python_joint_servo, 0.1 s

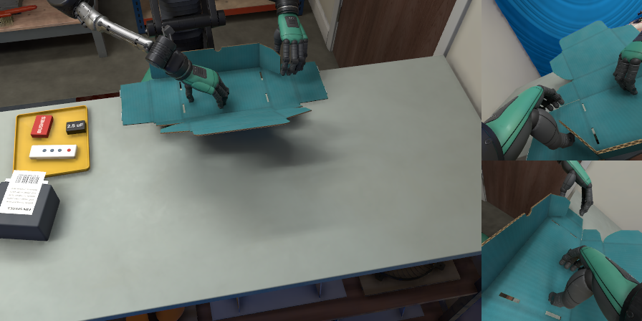R joints 64 24 -62 74 83 -68 -45, 537 -13 819, -4 -2 -100, 12 99 -3, 60, tips 15 9 125, 21 84 125, 4 84 125, -12 85 122, -28 87 109. L joints -1 31 -5 126 18 -53 32, 503 209 860, 36 -24 -90, -93 -8 -35, 62, tips 14 -7 124, 21 -84 125, 4 -84 125, -13 -84 122, -28 -87 109. Torso joints 239. Base. Camera 1480 -145 1885, -55 14 -82, 23 97 1
right.servo_j([1.121, 0.414, -1.088, 1.291, 1.452, -1.182, -0.784])
right.gripper.move(0.060)
right.move_thumb(0.015, 0.009, 0.125)
right.move_index(0.021, 0.084, 0.125)
right.move_middle(0.004, 0.084, 0.125)
right.move_ring(-0.012, 0.085, 0.122)
right.move_little(-0.028, 0.087, 0.109)
left.servo_j([-0.016, 0.537, -0.081, 2.203, 0.309, -0.921, 0.561])
left.gripper.move(0.062)
left.move_thumb(0.014, -0.007, 0.124)
left.move_index(0.021, -0.084, 0.125)
left.move_middle(0.004, -0.084, 0.125)
left.move_ring(-0.013, -0.084, 0.122)
left.move_little(-0.028, -0.087, 0.109)
torso.move(0.239)
base.move(0.000, 0.000, 0.000)

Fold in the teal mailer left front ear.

right.servo_j([1.123, 0.397, -1.104, 1.260, 1.444, -1.194, -0.784])
right.gripper.move(0.065)
right.move_index(0.021, 0.085, 0.125)
right.move_middle(0.004, 0.095, 0.128)
right.move_little(-0.028, 0.088, 0.109)
left.servo_j([0.199, 0.468, -0.201, 2.126, 0.306, -1.194, 0.614])
left.gripper.move(0.060)
left.move_thumb(0.015, -0.010, 0.124)
left.move_ring(-0.012, -0.084, 0.122)
